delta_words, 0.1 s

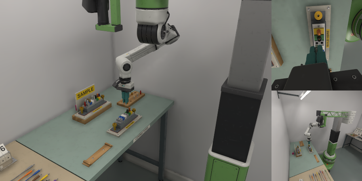R -66 659 1258, 0 100 0, 90 0 -44, 6. Base. Camera 1614, 0 43 90, 100 1 0

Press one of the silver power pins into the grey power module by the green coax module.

R right 4 down 28 near 23 tipaway 0 close 6 B500500500
